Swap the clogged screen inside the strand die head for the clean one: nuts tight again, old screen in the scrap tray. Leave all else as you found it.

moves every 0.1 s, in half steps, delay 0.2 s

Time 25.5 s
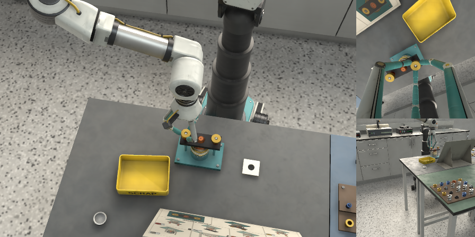C562 R502790391500600500443500582024t500481698i516510699m485509698e425682424

R502496500500434500500
Rt500509497i486488494m515496495
Rm515495495
hold
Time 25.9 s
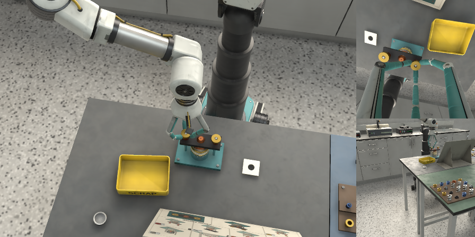C562 R502790391500600500407500537024t500481698i516510699m485509698e426679423

Ri485489494
Rt500508498i489492495m511496496
Rt500502500i496497499m504499499
R502498500500508500500t500499500i501500500m499500500
R502498500500536500500t500499500i501500500m499501500
R502498500500572500500t500498500i502501500m499501500
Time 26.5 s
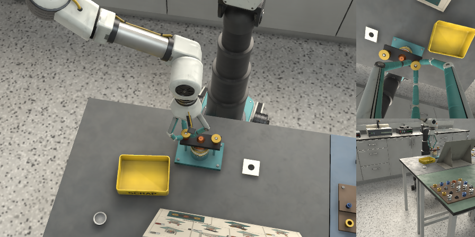C562 R502790391500600500406500535026t500480698i517510699m485510698e426679423

R502498500500610502500t500498500i502501500m499501500
R504498503500638502500t500498500m498500500e489532514
R504498503500654502500t500500499
R504498503500662500500t500500499i502501500m498501500
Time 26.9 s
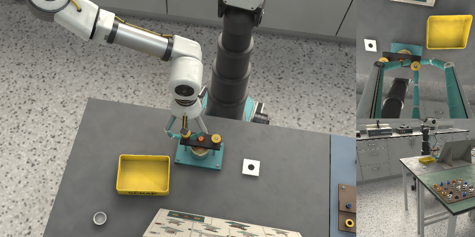C562 R502790391500600500427500568031t500478698i520511699m483511698e425682424

R502498502500666500500t500499501i502502500m498501500
R502500502500666500500t500497501i502502500m497501500
R502500500500666500500t500497502m497501501
R502498500500666500500e492540521
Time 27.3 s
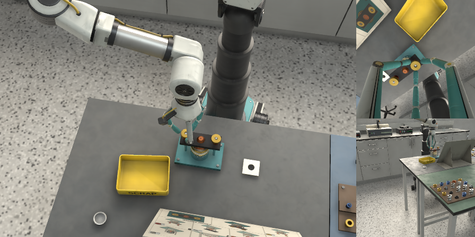C562 R502790391500600500505500600035t500477698i522512699m480512699e423689427

R502498500500666500500
R502498500500666502500
R504498503500666500500
R502498502500666500500
